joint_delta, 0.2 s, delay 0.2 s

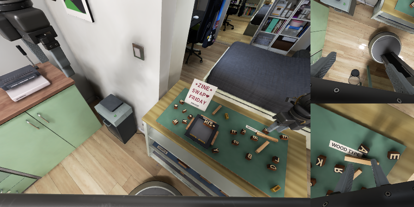R joints 103 74 -122 90 -70 4 -74, 425 -594 77, 0 1 -100, -1 -100 -1, 37. L joints 156 33 -125 115 -75 50 131, 409 270 449, 0 0 -100, -52 -86 0, 110. Torso joints 685. Camera 127 1 631, 64 1 -77, 1 -100 0

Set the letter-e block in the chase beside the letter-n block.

R454514499346527542479500 L500500499500500500499500
